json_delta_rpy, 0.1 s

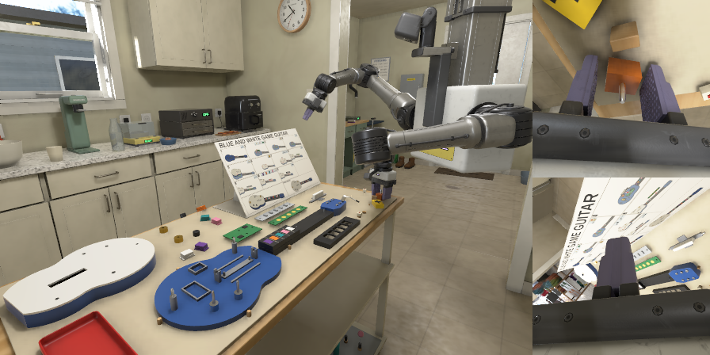R 481 -366 333, 52 0 -85, -85 0 -52, 0. L 228 -91 32, 0 0 -100, 35 -94 0, 45. Base. Camera 789 993 436, -8 -96 -27, -100 9 -3

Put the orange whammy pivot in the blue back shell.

{"left": {"grip": 0.06}}
